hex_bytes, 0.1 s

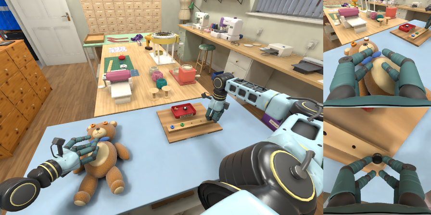R 278 508 522, 3 100 -4, 71 0 70, 20, tips 19 -18 131, 19 19 131, -19 11 129, -19 -10 129. L -267 436 311, 34 34 88, 93 0 -36, 19, tips 19 18 131, 19 -18 131, -19 -18 131, -19 18 131. Base. Head -44 39. Camera 554, 0 64 77, 100 0 0

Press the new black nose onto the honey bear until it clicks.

7FE8017DA800800800F42800800800800800800800800800800800800800800800800800800D25800800800800800800800800800800800800800800800800800
